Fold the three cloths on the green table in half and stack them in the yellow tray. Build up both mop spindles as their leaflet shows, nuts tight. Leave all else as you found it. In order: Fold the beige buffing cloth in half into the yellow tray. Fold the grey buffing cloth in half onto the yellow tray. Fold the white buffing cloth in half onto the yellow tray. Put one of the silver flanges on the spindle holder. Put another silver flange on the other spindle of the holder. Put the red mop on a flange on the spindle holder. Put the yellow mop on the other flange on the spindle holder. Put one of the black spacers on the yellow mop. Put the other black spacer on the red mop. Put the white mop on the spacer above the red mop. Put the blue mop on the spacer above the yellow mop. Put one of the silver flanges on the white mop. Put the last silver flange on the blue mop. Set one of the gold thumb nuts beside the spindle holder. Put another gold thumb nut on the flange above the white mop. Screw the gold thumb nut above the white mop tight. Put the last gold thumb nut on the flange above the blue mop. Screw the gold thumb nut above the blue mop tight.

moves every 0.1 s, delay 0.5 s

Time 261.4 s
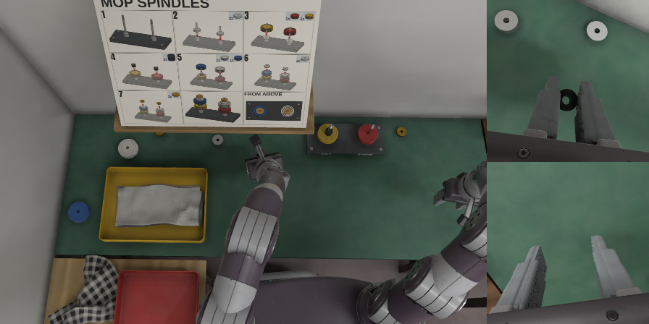C571 R635792320500600500402500519049e605687279 L514803359488579560598500520021e504705283

L542492501501506500500
L541491501500505499500
L540489501500505499500
L539488501500505499500
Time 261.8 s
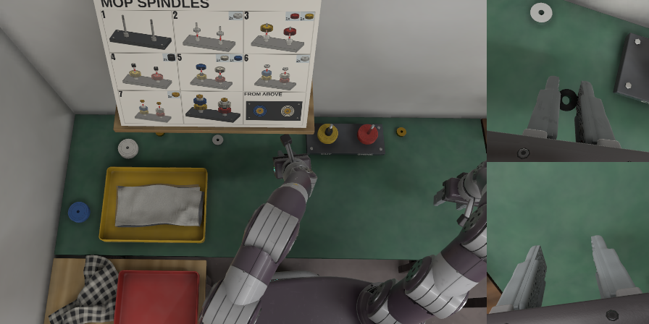C571 R635792320500600500402500519049e605687279 L534803359494579561600500510021e513706284

L537488502500505500500
L536487504500505500500
L535487505500505499500
L534486506501506499500
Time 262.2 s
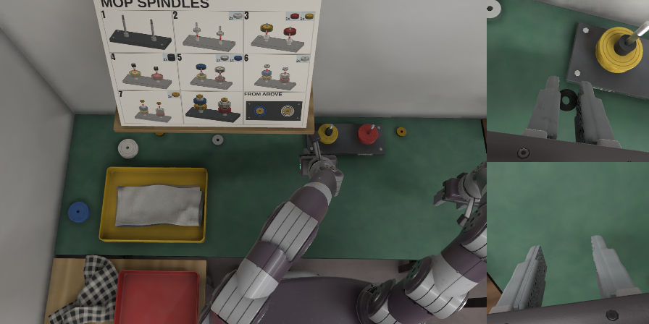C571 R635792320500600500402500519049e605687279 L551799360498579561600500503021e521706284

L532485508501507499500
L531485509500507500500
L529486510500507500500
L527488511501506499500
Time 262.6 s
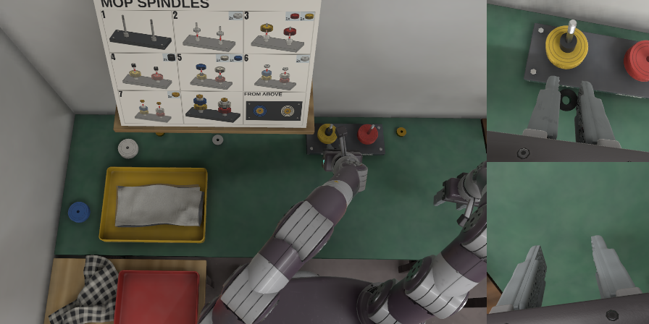C571 R635792320500600500402500519049e605687279 L565795361502579561600500497021e526707285

L523490514501505499500
L519492516500504499500
L515495518
L511497519
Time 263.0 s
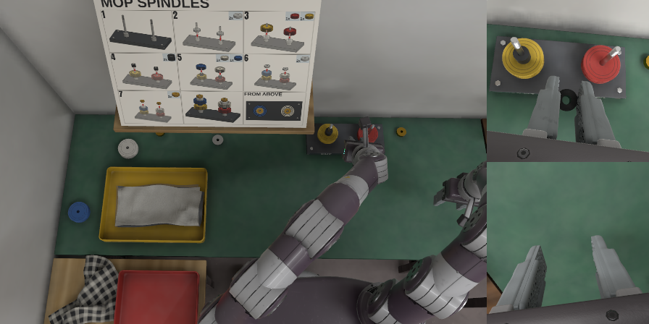C571 R635792320500600500402500519049e605687279 L581789365508579560599501486021e533710287

L507499517
L505500514
L503501510
L501501507501500500500
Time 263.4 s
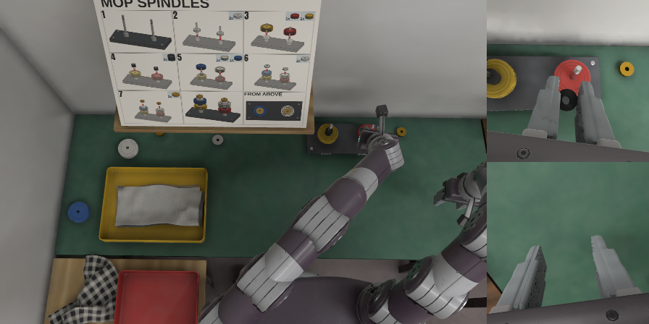C571 R635792320500600500402500519049e605687279 L589786371512580559598500481021e536717291

L500500504
hold
hold
hold
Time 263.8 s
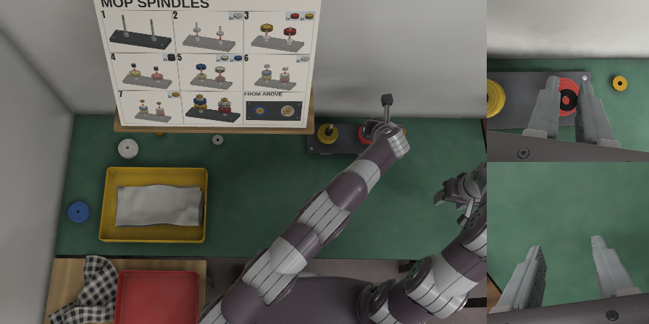C571 R635792320500600500402500519049e605687279 L592786377512579560598500481021e538723294

L499499499
hold
L499500499
L499501499
L499502498
